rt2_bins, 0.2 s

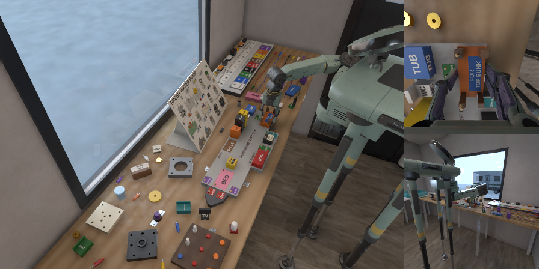R 529 -14 847, 0 0 -100, -94 -33 0, 59. Base. Camera -72 1039 1814, 53 -50 -69, -69 -72 0

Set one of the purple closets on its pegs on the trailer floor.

0 129 127 150 128 128 128 167 128 128 128
